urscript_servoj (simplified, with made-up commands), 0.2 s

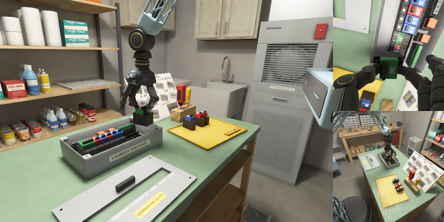R joints 6 44 7 102 -10 33 8, 741 -13 182, 2 -1 -100, 100 -1 2, 35, tips 0 -30 175, 30 94 177, 0 28 178, -30 94 176. Torso joints 705. Camera 252 626 424, 47 -82 -31, -86 -50 1
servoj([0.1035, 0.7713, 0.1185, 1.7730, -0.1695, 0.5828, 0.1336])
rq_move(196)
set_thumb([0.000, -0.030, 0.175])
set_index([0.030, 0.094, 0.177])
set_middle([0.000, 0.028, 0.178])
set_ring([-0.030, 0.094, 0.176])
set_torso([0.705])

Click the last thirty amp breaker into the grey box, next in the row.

servoj([0.0045, 0.8439, 0.0666, 1.6551, -0.1220, 0.6086, 0.2982])
rq_move(221)
set_thumb([0.000, -0.004, 0.165])
set_middle([0.000, -0.012, 0.160])
set_ring([-0.030, 0.095, 0.176])
